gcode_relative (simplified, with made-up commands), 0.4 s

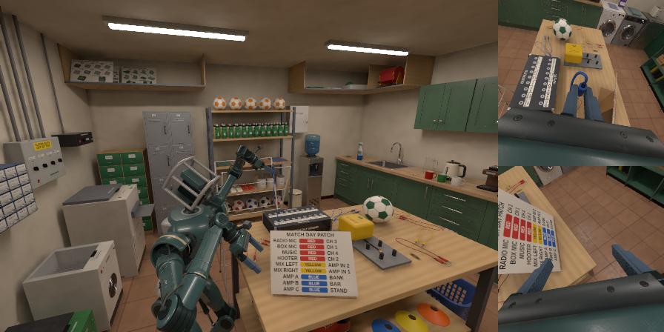R 412 -198 333, 72 7 -70, 10 -100 -1, 110. L 393 323 542, 78 27 -57, 33 -94 0, 13. Base. Camera 537 -875 862, -22 95 -23, 97 22 -1

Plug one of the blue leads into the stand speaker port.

T2 G91 G1 X0.0 Y0.0 Z0.0 A0.0 B0.0 C0.0 S0.0
